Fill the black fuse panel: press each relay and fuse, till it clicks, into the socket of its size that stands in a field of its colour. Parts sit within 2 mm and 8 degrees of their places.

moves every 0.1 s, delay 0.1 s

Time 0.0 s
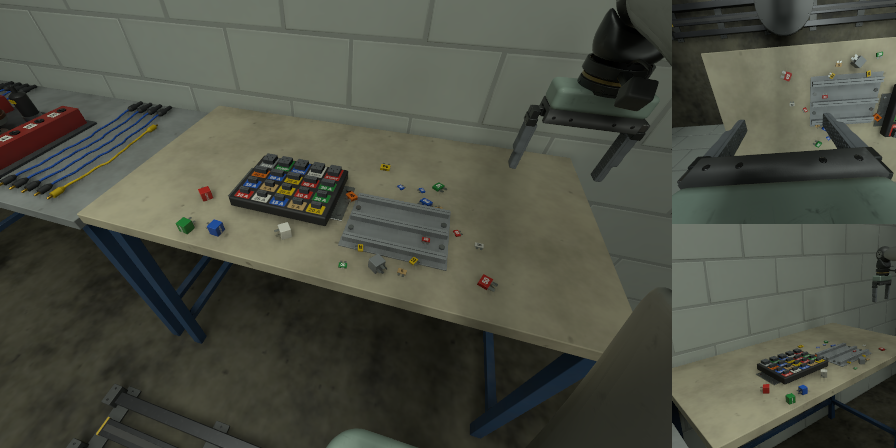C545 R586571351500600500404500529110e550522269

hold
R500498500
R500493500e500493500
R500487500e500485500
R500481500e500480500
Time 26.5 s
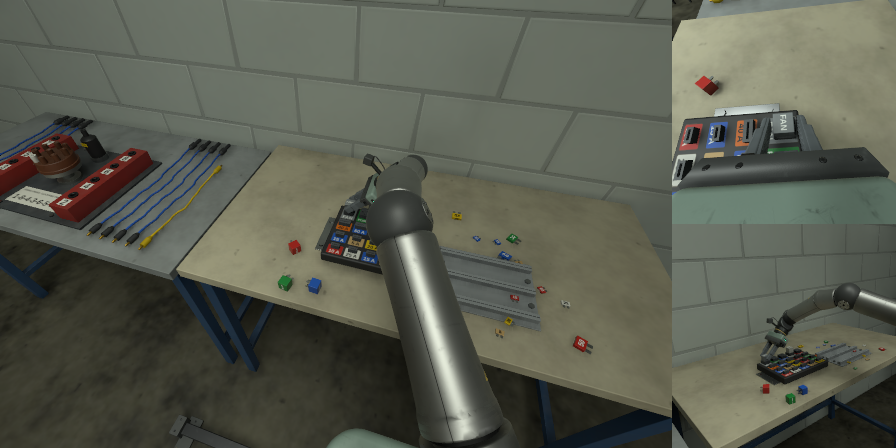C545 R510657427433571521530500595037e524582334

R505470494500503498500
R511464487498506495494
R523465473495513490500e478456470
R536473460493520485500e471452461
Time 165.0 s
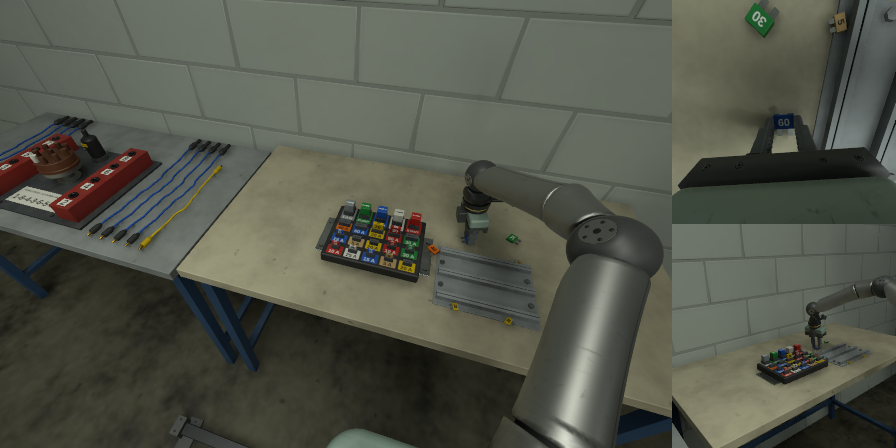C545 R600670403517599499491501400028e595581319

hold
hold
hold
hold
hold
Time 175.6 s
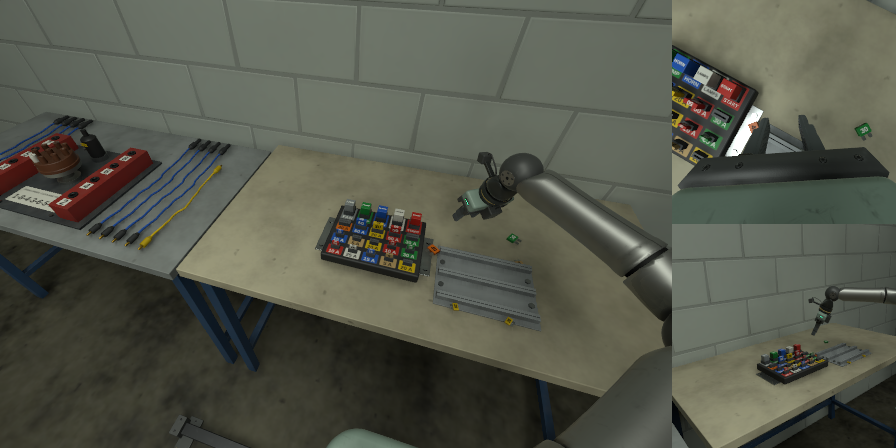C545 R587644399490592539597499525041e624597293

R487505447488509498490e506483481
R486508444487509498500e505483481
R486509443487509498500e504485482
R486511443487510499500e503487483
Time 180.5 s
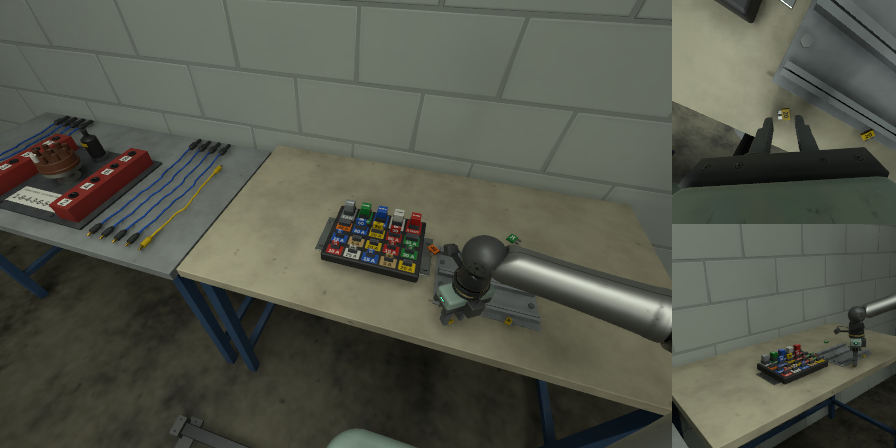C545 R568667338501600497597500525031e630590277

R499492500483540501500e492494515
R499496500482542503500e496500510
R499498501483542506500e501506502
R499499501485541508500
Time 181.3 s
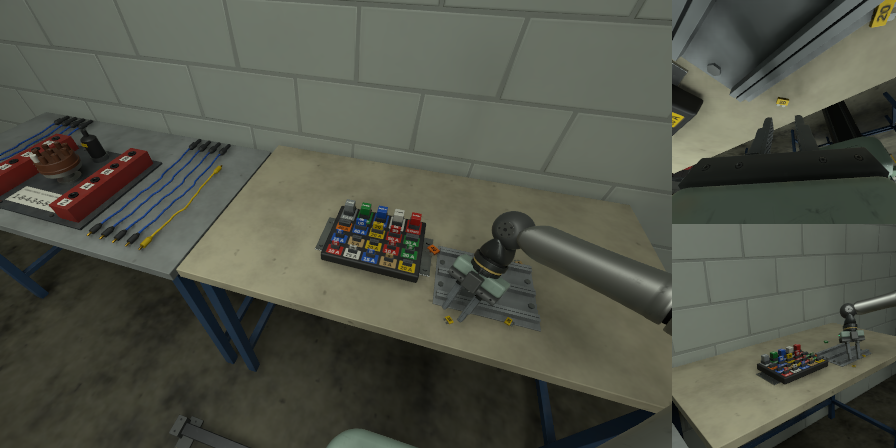C545 R567663339456585472554500416031e632594274

R501504501497517507500
R500502500499509503500
hold
R500500500500500500500
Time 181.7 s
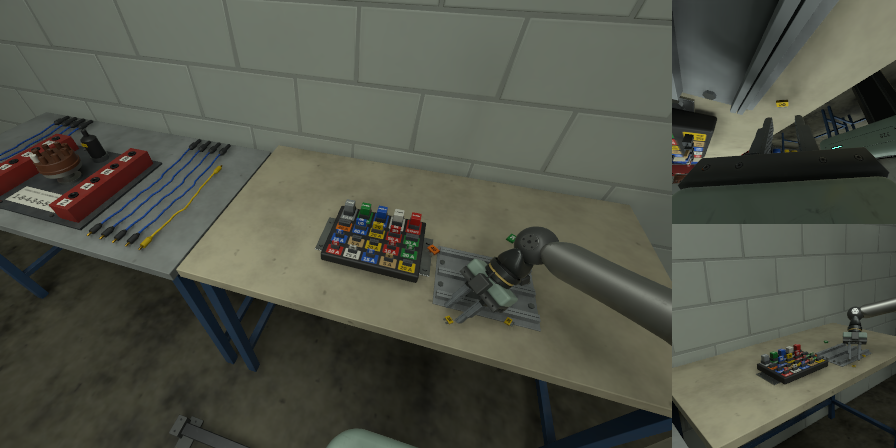C545 R568664339444580480534500406031e634596269

hold
R500501500500499501500
R499504500499499504500
R499508500497499507500
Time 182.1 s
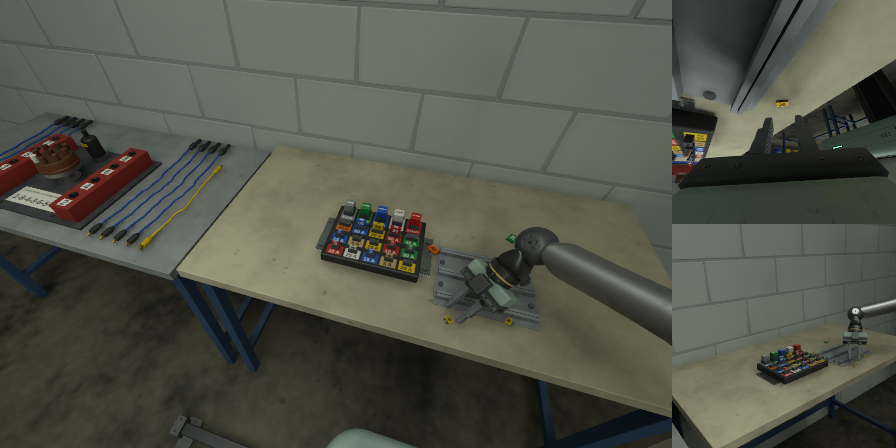C545 R568664339443580480534500406031e634597269

R500510500496499508500
R500510500497499508500e502523503
R500510500498500505500e502518500
R500510500
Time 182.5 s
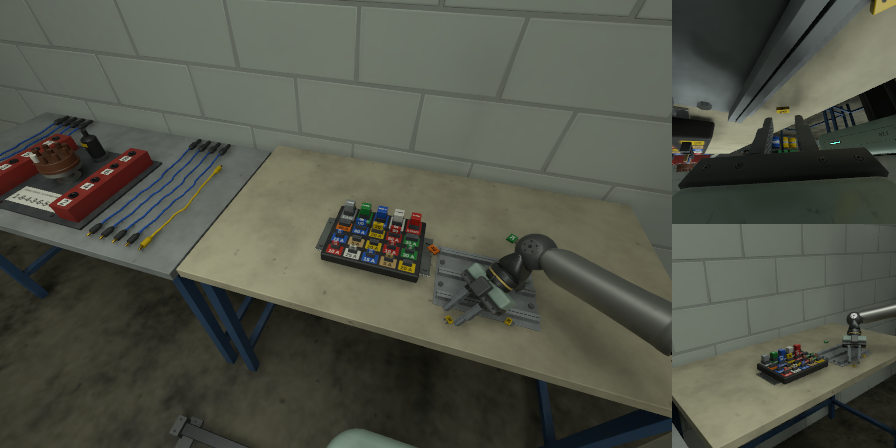C545 R567668339434571475536500407031e635607270

R500507500
R500504500
hold
R500502500500500500469
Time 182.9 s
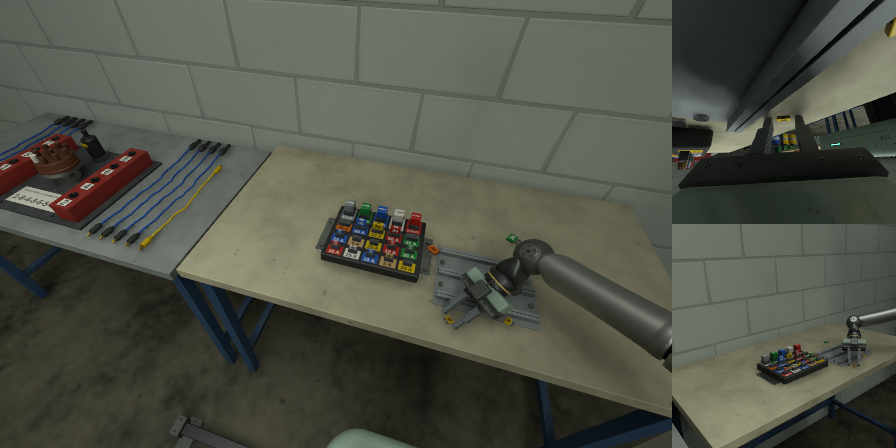C545 R567671339434571475535500406031e635608271

hold
hold
hold
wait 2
R499493500
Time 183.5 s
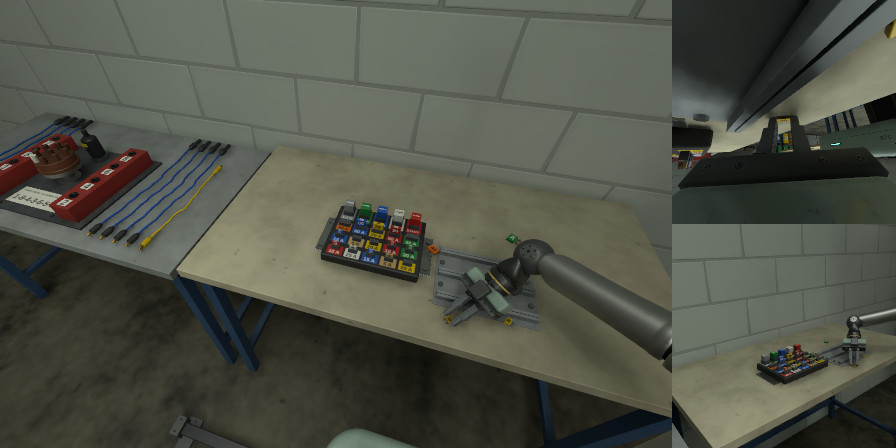C545 R568671339433570475535500406018e635608271

R498483501501499499500
R495471505502497495500
R489464512504494490500
R479467524509488481500e479455535
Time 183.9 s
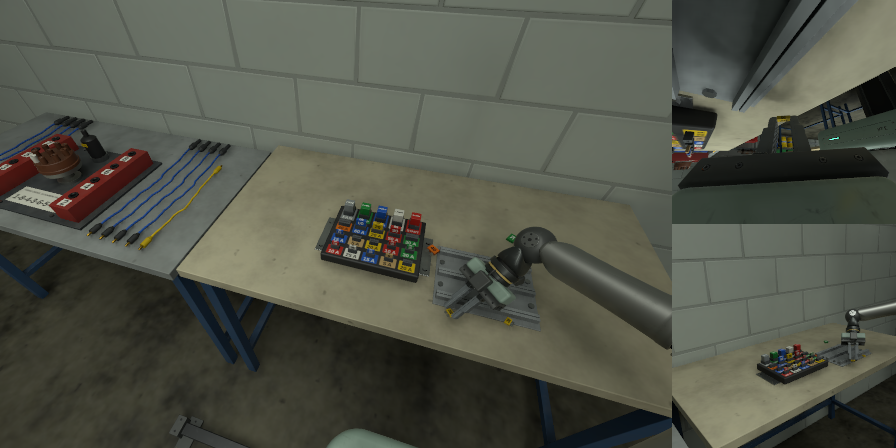C545 R566661341438574475538500408018e634603272

R472474534514483474500e467449548
R468482538518481471500e458449550
R468488539521480472500
R468493540523480474500
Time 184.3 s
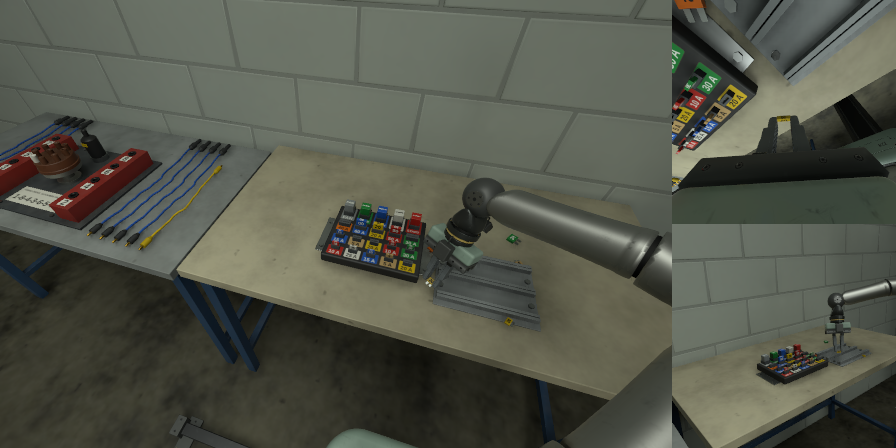C545 R552650358484598486564500423018e615577295

R469496540525481476500
R469499540527481477500e456473526
R470501540528480479500e459481523
R471504540529481482500e464487520
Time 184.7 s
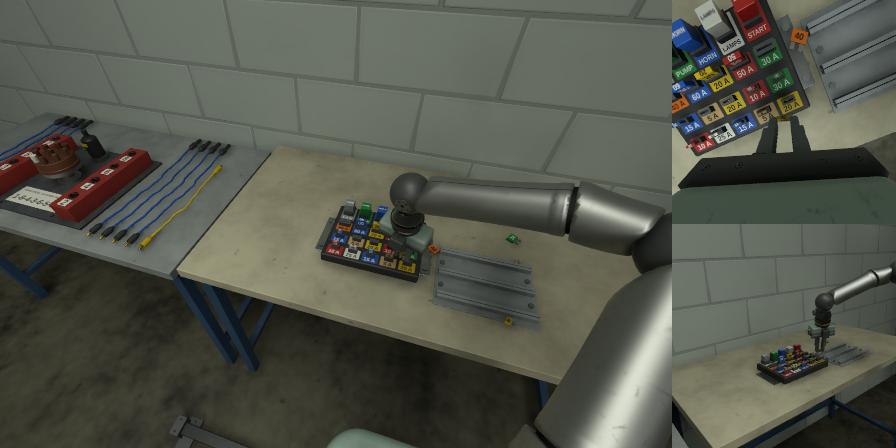C545 R540649373515597520582500442018e600566305

R474505538529482485500e469495519
R478509533525484489500e478503518
R482512525520488493500e485510517
R490514515512493496500e493513514
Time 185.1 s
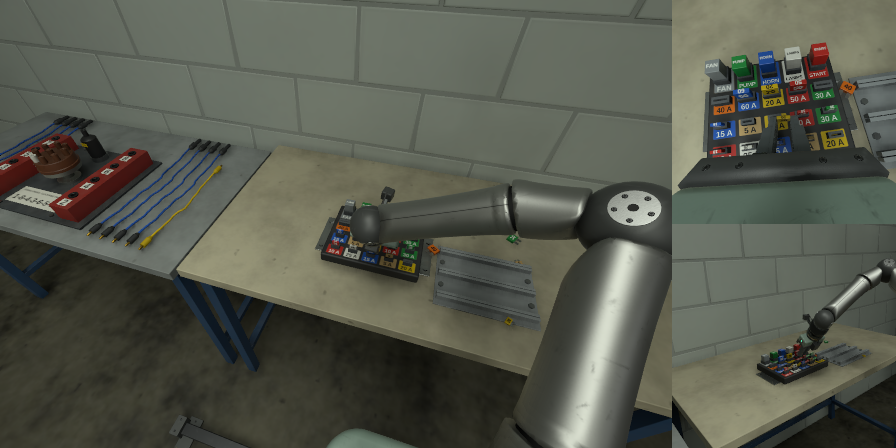C545 R529652389523577560594499465018e586563314

R497514506505497498500
R500510502502499500500
hold
hold
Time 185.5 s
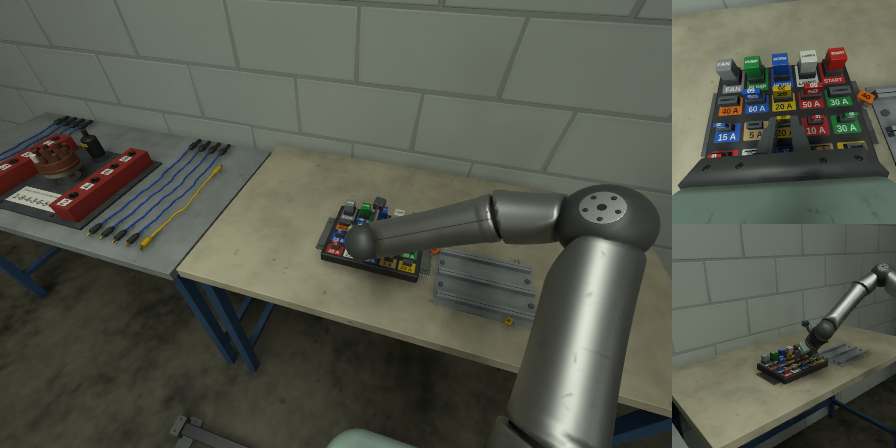C545 R526656392521571567595500470018e583568318

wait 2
R501502500
R501503500
R501503500
R500503500
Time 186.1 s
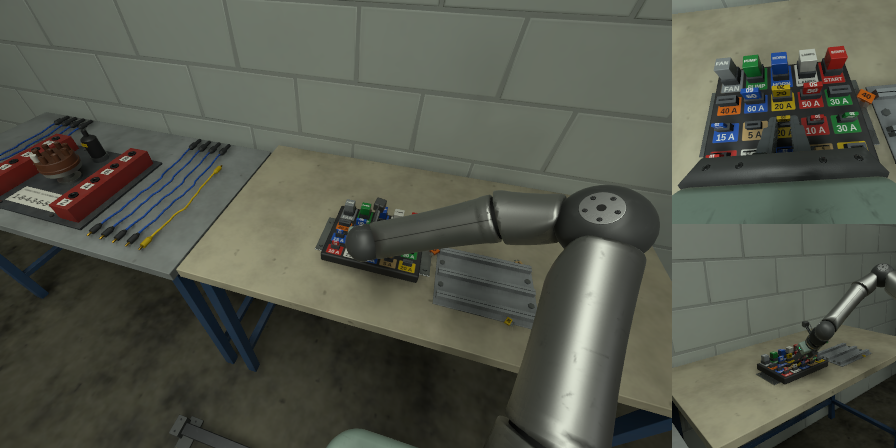C545 R527657392521571567595500470018e584568319

R500503500
R500504500499500500500
R500509500
R500515500
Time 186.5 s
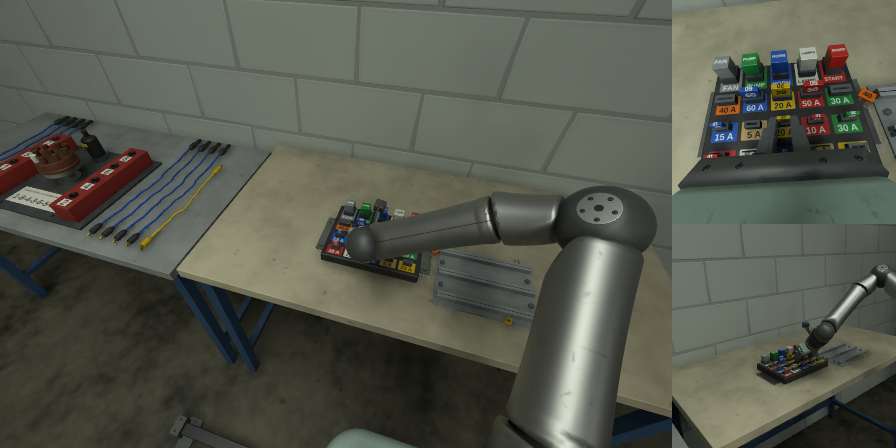C545 R527658392521571567595500470018e584569319

R500514500
R500510499
R501504499
R501498499
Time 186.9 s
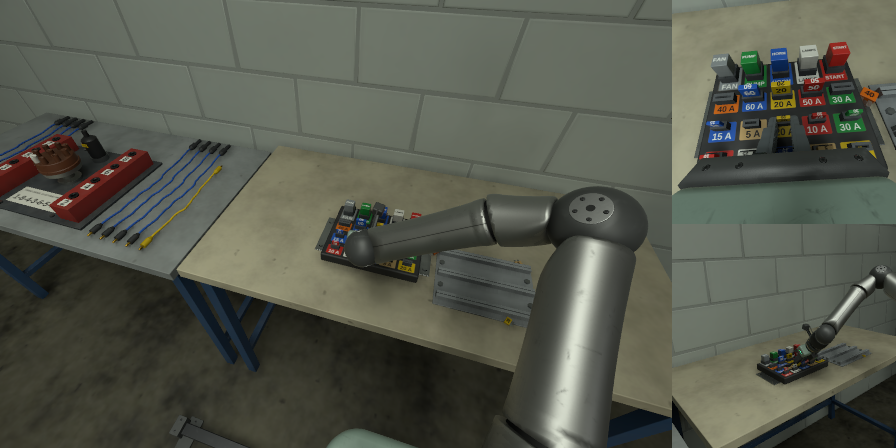C545 R527659393522569569595500470018e583570321

R501497499
R500497499
hold
hold
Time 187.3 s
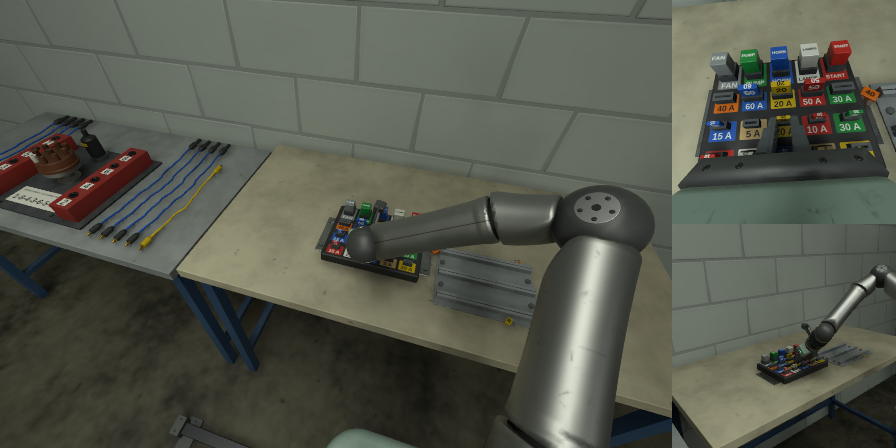C545 R527659392521572567595500470018e583569319

R500499499501500500510
R500500499501500500509e502503501
Re502503501
hold
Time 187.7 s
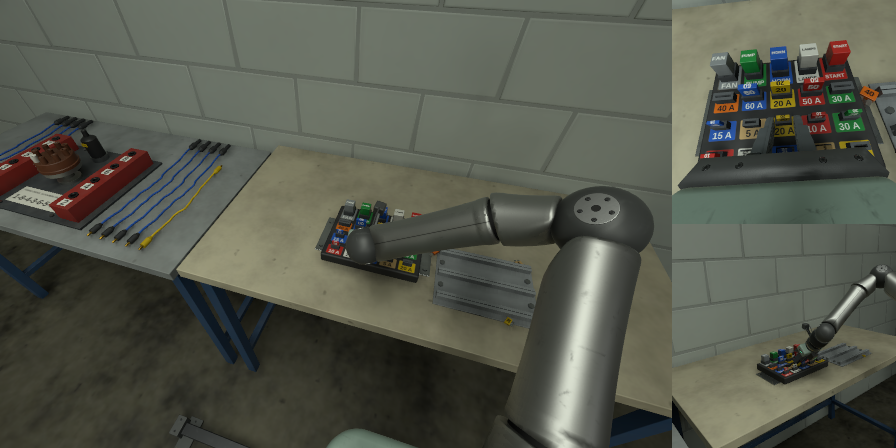C545 R527659392521571567595500470027e584569320

hold
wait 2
R501492500
R503483500499498500500
R513478500494492501500e517483477
